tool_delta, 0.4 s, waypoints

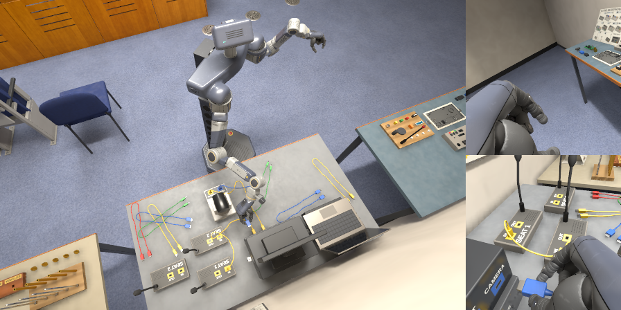R 78 1316 219, 25 79 -56, -92 0 -40, 7, tips 16 32 124, 17 62 125, 6 45 63, -10 43 55, -22 42 51. L 539 1047 1230, 43 88 -19, -87 34 -36, 19, tips 15 -23 124, 15 -71 126, 6 -44 74, -10 -40 66, -21 -39 60. Base. Camera 1477, 0 90 43, 100 0 0

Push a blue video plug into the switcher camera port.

R502506545498500503493t502522492i503479492m500500500r500500500l501499500 L500500500500500500499t501499500i500501500m500500500r500499500l500500499 B500500500
